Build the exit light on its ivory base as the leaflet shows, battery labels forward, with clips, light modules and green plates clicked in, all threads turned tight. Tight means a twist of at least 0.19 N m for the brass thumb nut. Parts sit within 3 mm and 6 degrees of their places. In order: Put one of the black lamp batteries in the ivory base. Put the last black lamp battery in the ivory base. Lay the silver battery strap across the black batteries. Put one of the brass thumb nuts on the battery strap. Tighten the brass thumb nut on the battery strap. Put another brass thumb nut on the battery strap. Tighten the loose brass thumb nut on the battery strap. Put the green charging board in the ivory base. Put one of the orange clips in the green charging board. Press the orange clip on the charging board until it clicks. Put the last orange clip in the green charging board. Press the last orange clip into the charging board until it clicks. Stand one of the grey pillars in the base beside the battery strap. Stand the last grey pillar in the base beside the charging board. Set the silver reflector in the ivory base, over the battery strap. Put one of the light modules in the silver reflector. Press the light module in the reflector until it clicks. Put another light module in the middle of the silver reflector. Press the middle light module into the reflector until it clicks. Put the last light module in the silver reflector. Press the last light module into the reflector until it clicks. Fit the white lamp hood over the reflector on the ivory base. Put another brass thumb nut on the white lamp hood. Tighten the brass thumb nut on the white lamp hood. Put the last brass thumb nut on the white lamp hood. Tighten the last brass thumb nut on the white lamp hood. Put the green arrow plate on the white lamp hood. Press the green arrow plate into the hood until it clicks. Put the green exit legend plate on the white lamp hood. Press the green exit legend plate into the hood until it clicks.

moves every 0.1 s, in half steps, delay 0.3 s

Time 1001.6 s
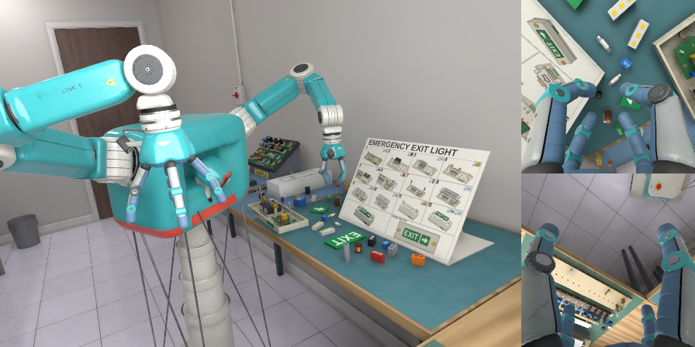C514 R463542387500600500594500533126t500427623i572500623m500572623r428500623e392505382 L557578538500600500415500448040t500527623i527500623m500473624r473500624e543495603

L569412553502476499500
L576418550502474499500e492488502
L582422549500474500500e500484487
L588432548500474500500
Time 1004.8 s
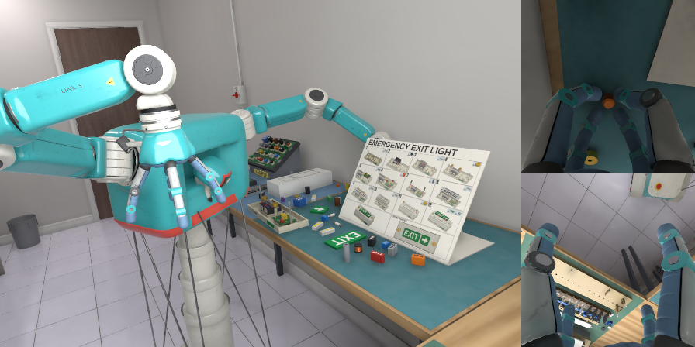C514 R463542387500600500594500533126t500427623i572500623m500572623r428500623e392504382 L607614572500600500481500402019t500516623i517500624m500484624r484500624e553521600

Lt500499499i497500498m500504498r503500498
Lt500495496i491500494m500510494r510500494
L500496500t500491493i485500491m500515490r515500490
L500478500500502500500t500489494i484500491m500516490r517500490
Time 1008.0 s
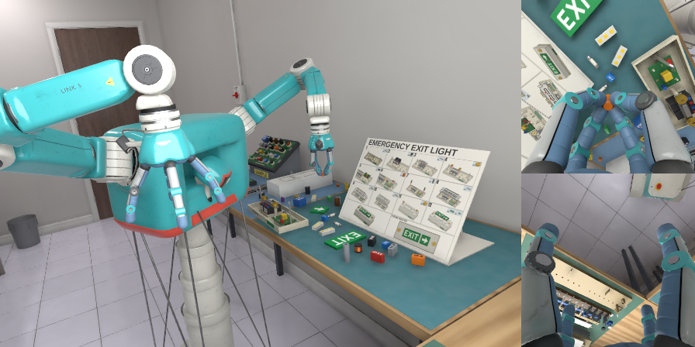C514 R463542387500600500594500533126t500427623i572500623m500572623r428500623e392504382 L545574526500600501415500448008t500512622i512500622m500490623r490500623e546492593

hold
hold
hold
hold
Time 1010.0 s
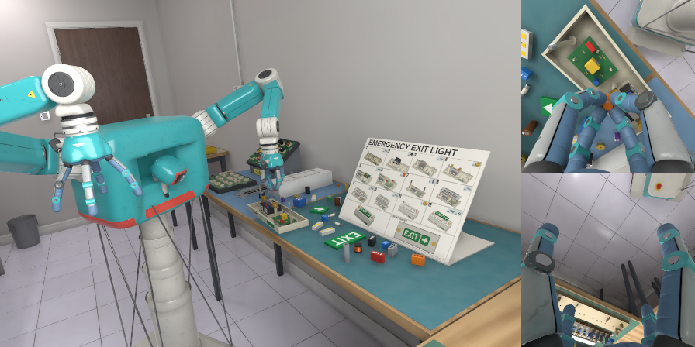C514 R417541412500600500595500530126t500427623i572500623m500572623r428500623e347504410 L503586548500600500411500454008t500512622i512500622m500490623r490500623e510496611

Li485502492r515502491
Li485502492r515502491
Li485502492r515502491
Li485502492r515502491
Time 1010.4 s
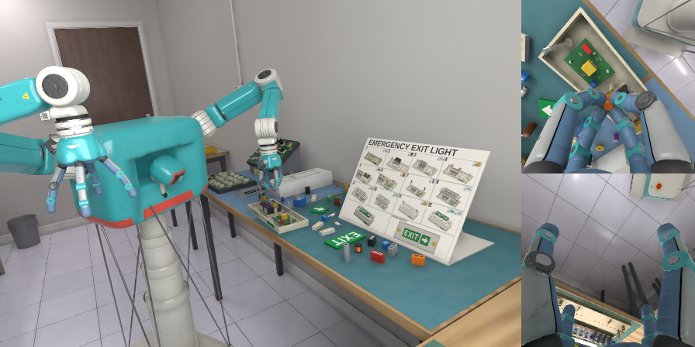C514 R415542412500600500596500529126t500427623i572500623m500572623r428500623e344505411 L503586548500600500410500455008t500512622i512500622m500490623r490500623e510496611

Li485502492r515502491
Li485502492r515502491
Li485502492r515502491
L500508500i485502492r515502491 B500500500
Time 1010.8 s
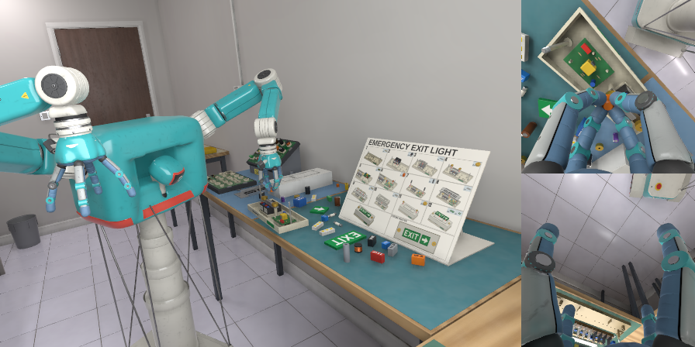C514 R415542413500600500596500529126t500427623i572500623m500572623r428500623e344504411 L503586548500600500410500455008t500512622i512500622m500490623r490500623e510496611

L499528498i485502492r515502491
L499552498t500489494i485502492r515502491
L501574497i485502492r515502491
L499576498i485502491r515502491
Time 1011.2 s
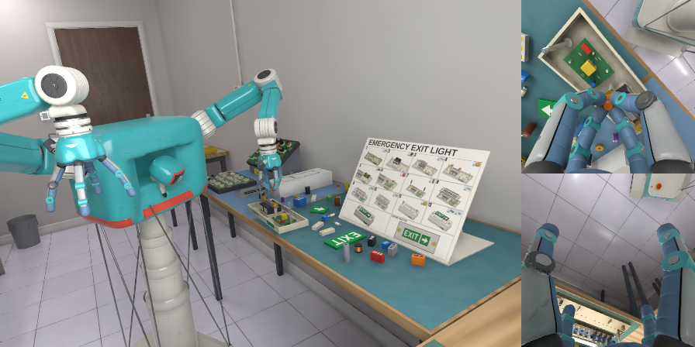C514 R415542413500600500596500529126t500427623i572500623m500572623r428500623e344504411 L502587548500600500410500455008t500512622i512500622m500490623r490500623e511498609

L499558498i485502491r515502491e513530471
L499532498i485502492r515502491
L498512501i485502492r515502491
Li485502492r515502491
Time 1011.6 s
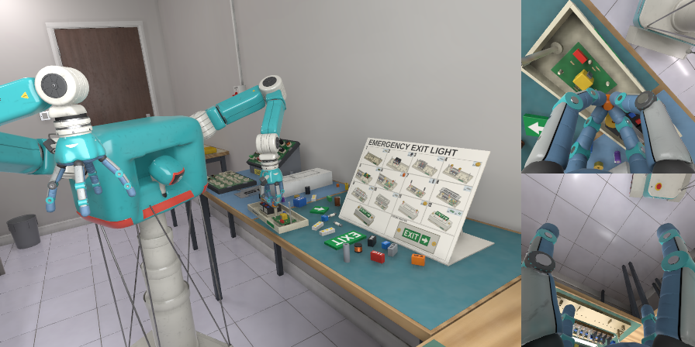C514 R415542413500600500596500529126t500427623i572500623m500572623r428500623e344505411 L503601547499600500410500456008t500512622i512500622m500490623r490500623e514505604

L498496501i485502492r515502491
Li485502492r515502491
Li485502492r515502491
Li485502492r515502491
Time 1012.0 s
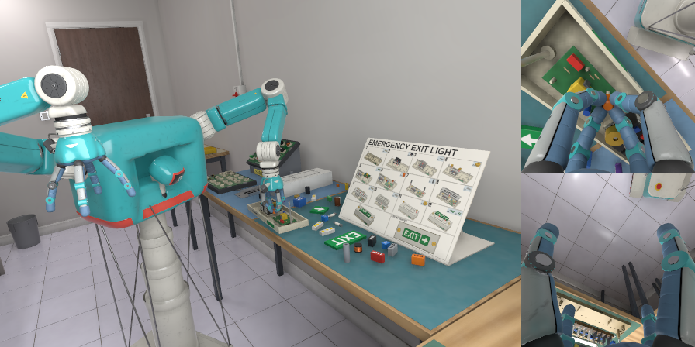C514 R415542413500600500596500529126t500427623i572500623m500572623r428500623e344505411 L503606547500600500410500455008t500512622i512500622m500490623r490500623e515507602

L499502503i485502492r515502491
L500506504i485502492r515502491
L500508504i485502491r515502491
L501508502i485502491r515502491
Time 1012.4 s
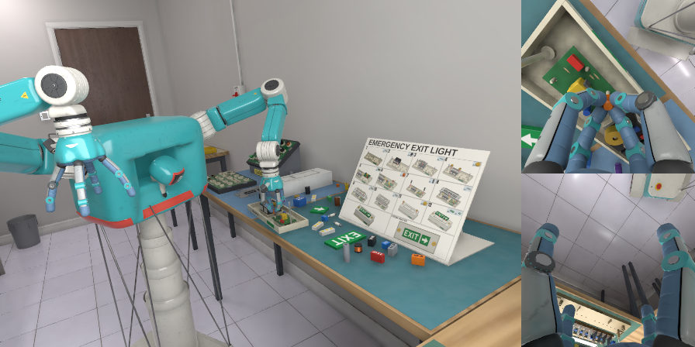C514 R415542413500600500596500529126t500427623i572500623m500572623r428500623e344505411 L502606547500600500410500455008t500512622i512500623m500490623r490500623e515507602

L500510500i485502492r515502491
L498510501i485502492r515502491
L498508501i485502492r515502491
L498508501i485502492r515502491
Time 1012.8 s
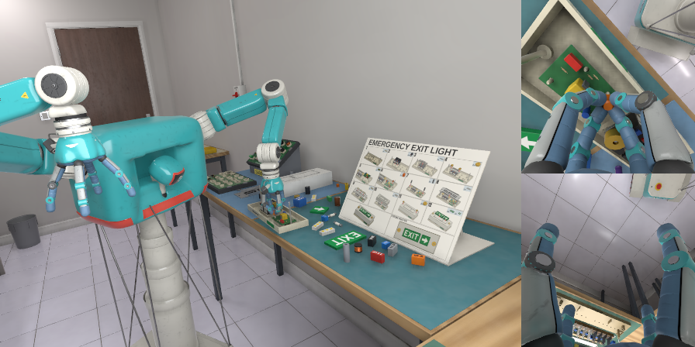C514 R415542413500600500596500529126t500427623i572500623m500572623r428500623e344505411 L503608547500600500410500455008t500512622i512500622m500490623r490500623e515508602

Li485502492r515502491
L500500500i485502492r515502491
Li485502492r515502491
Li485502492r515502491
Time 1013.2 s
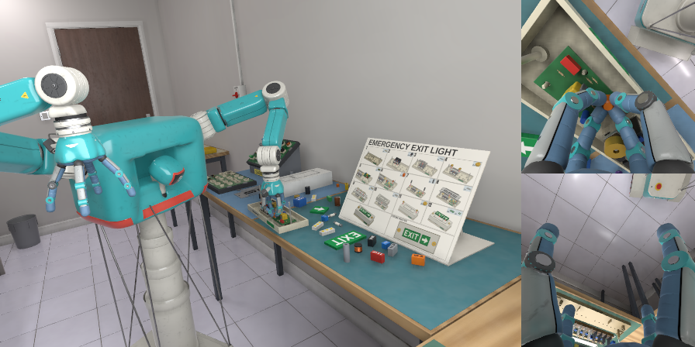C514 R415542413500600500596500529126t500427623i572500623m500572623r428500623e344505411 L503610547500600500410500455008t500512622i512500622m500490623r490500623e516510601

Lt500491495i487502493m500513493r513502493
Lt500496498i495501497m500506497r506501497
Lt500501500i501500500m500499500r499500500
Lt500502500i502500500m500498500r498500500
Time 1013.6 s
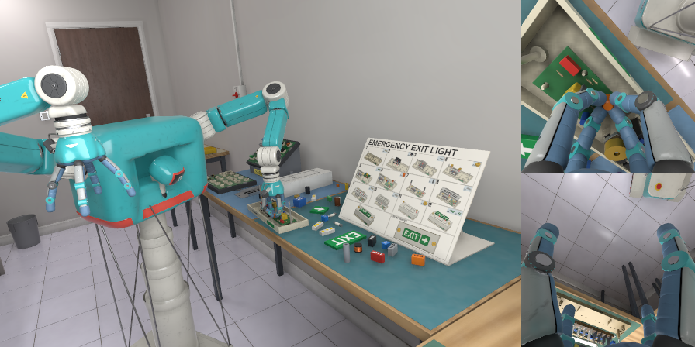C514 R415542413500600500596500529126t500427623i572500623m500572623r428500623e344505411 L503611547500600500410500455008t500512622i512500623m500490623r490500623e516510601

Lt500503500i503500500m500497500r497500500
Lt500503500i503500500m500497500r497500500
hold
L498486501i502500500m500496500r496500500
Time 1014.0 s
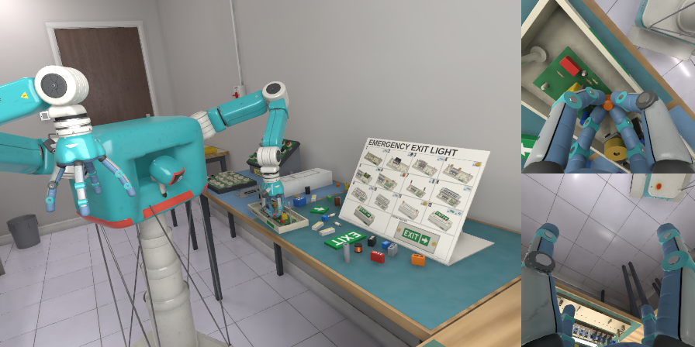C514 R415542413500600500596500529126t500427623i572500623m500572623r428500623e344505411 L503611547500600500410500455012t500513623i514500623m500488623r488500623e516510601

L497472499t500501500
L497474499i501500500
hold
Lm500499500r499500500
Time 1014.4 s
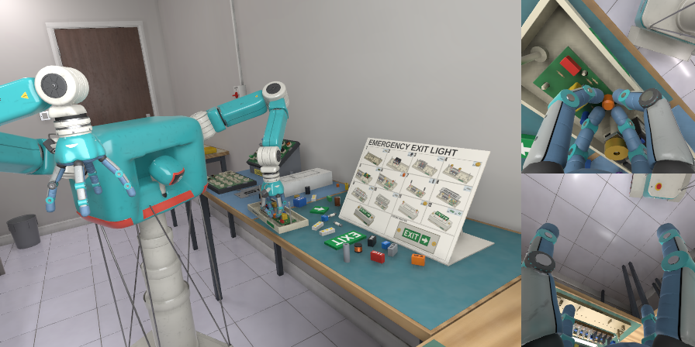C514 R415542413500600500596500529126t500427623i572500623m500572623r428500623e344505411 L503610547500600500410500455018t500516623i516500623m500485623r485500623e516509601

L500498500
Lt500499500i498500500m500503500r502500500
Lt500496500i496500500m500505500r505500500
Lm500505500
Lt500496500i496500500m500505500r505500500
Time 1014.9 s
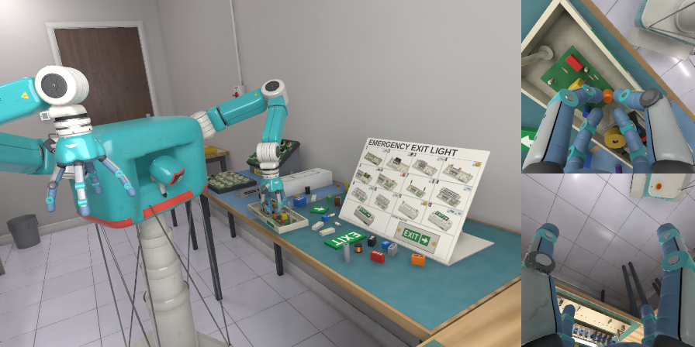C514 R415542413500600500596500529126t500427623i572500623m500572623r428500623e344505411 L503607547500600500410500455021t500517623i517500623m500483623r483500623e515508602

Lt500496500i496500500m500505500r505500500
Lt500496501i496500500m500505500r505500500
Lt500496501i495500500m500506500r505500500
Lt500495500i495500500m500506500r506500500
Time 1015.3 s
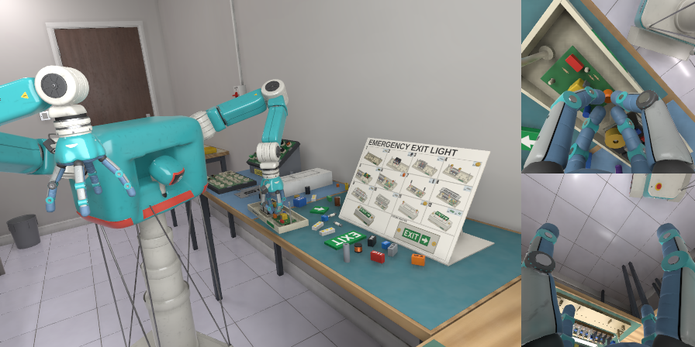C514 R415542413500600500596500529126t500427623i572500623m500572623r428500623e344505411 L503607547500600500410500455012t500513623i513500623m500487623r487500623e515508602

L498498501t500494500i495500500m500506500r506500500
L498504501i494500500m500505499
L498510501t500496498i495500498m500507497r507500497
L500512500t500493497i491500496m500510495r510500495
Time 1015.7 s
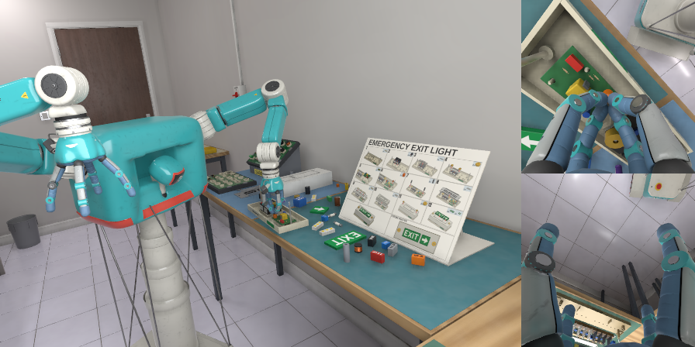C514 R415542413500600500596500529126t500427623i572500623m500572623r428500623e344505411 L503607547500600500410500455003t500508624i509500624m500492624r492500624e515508602

L498512501t500491495i488500493m500516495r514500492
L498512501t500490495i487500493m500517494r515500492
L498518501t500490494i486500492m500518492r516500491
L497520499t500489493i485500491m500518490r517500490
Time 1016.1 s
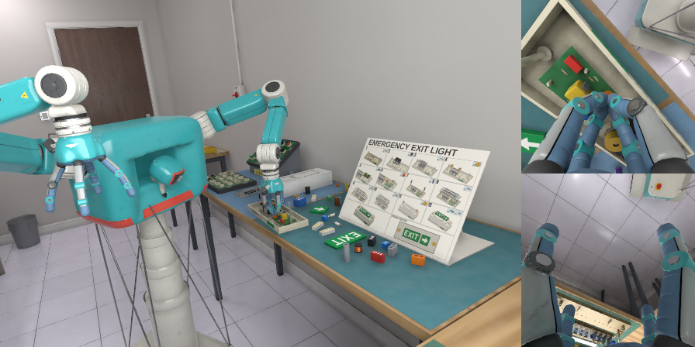C514 R415542413500600500596500529126t500427623i572500623m500572623r428500623e344504411 L503608547500600500410500455000t500506625i508500624m500493625r493500625e515509601

L497522499t500488493i484500490m500520489r519500489
Lt500488493i483500489m500521488r520500488
Lt500492496i489500494m500514493r514500493
hold
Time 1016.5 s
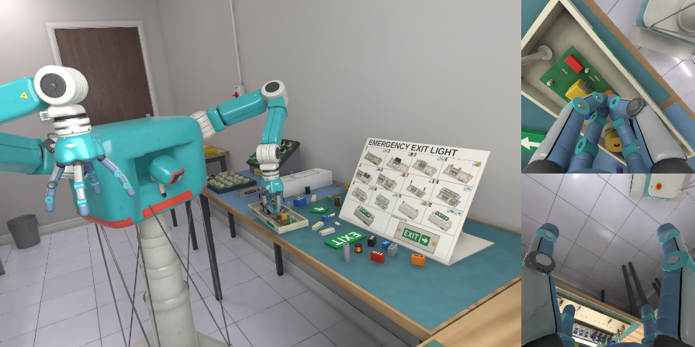C514 R414542413500600500596500529126t500427623i572500623m500572623r428500623e344504411 L503608547501600500410501455000t500506624i507500624m500495626r493500625e515509601

hold
L500490500500500500500t500493496i490500494m500513494r513500493
L498480501t500503498i500500497m500501497r502500496
L498466501500498500500t500515499i513500499m500486497r487500498
L498448505500494500500t500520499i519500499m500479496r481500498
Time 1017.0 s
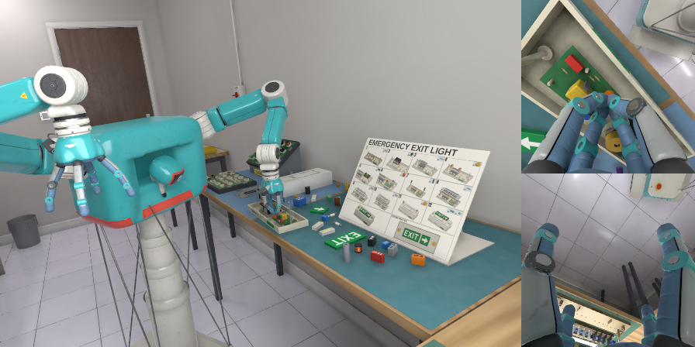C514 R415542413500600500596500529126t500427623i572500623m500572623r428500623e344505411 L503608547501600500410501455000t500506624i507500624m500495627r493500625e516509601

L503420510500490500500
L512402521500486500500r489500500
L527406547501480497500m500494500e466458577
L541428574501476497500e461472597
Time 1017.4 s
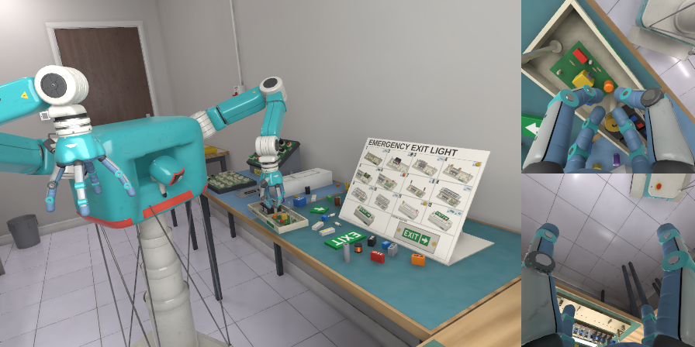C514 R415542413500600500596500529126t500427623i572500623m500572623r428500623e344505411 L503599548501600501412501453026t500522623i520500623m500482623r481500623e514505604

L552470592502474499500
L562510599502472499500
L571528599504470498500
L576530596504470498500
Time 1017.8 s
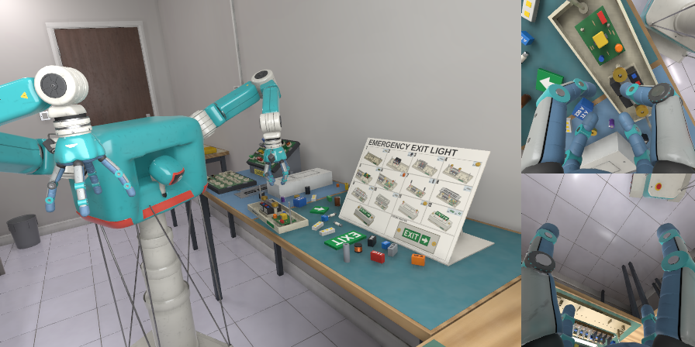C514 R415542413500600500596500529126t500427623i572500623m500572623r428500623e344504411 L510582559502600500420502439040t500527623i527500623m500474623r474500623e507496621

L581526592504470498500
L583524588503470496500
L588522588503468496500
L589520586504470498500
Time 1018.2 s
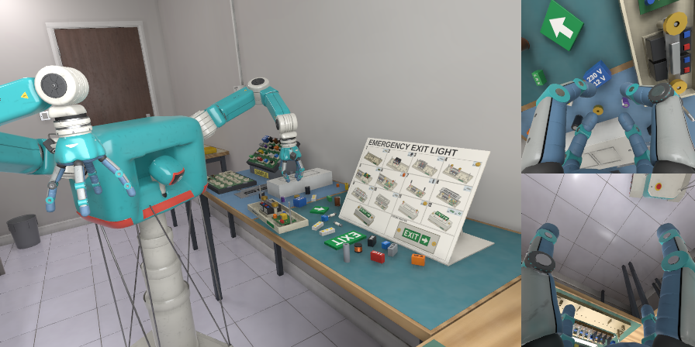C514 R415542413500600500596500529126t500427623i572500623m500572623r428500623e344505411 L526588581502600503436504423040t500527623i527500623m500474623r473500623e500503639

L592518584504470498500
L593518581504472498500
L593518581504474498500
L592516579501476497500
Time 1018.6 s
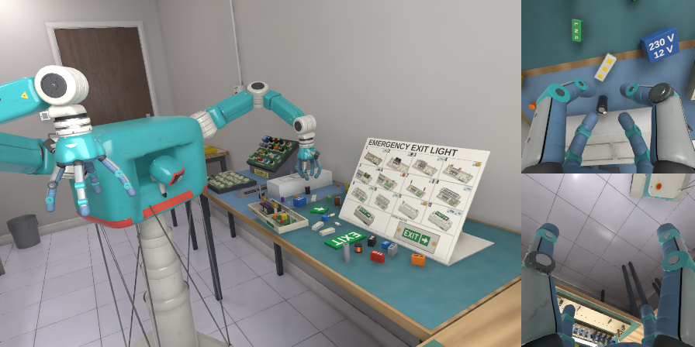C514 R415542413500600500596500529126t500427623i572500623m500572623r428500623e344505411 L545593600502600506456506411040t500527623i527500623m500474623r473500623e498507644

L590514578501480497500
L582514571502484499500e534536456
L562510554502488499500e527532460
L540504536501492497500
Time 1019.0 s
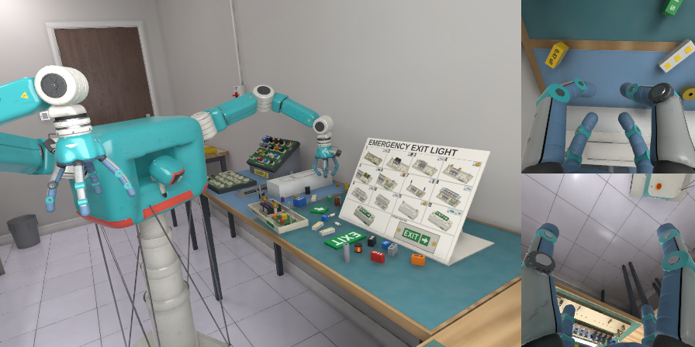C514 R415542413500600500596500529126t500427623i572500623m500572623r428500623e344505411 L566597618501600507474507404040t500527623i527500623m500474623r473500623e503511640

L519500520
hold
L500496500
hold
